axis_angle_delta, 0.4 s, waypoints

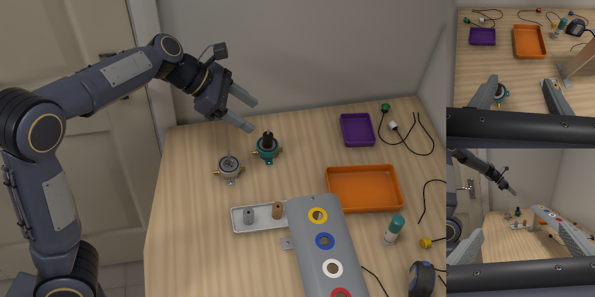R 379 -67 313, -5 99 -9, 98 6 17, 110. L 305 606 199, 78 8 -63, 16 -98 7, 65. Base. Camera 469 -49 999, -19 56 -81, 96 29 -3

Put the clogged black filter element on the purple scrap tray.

right position: 0.0 0.0 0.0; rotation: 0.43 -0.58 0.69 0.1
left position: 3.3 5.3 -6.2; rotation: 0.07 0.81 0.58 15.6; gripper: 5.4
base: 0.0 0.0 0.0
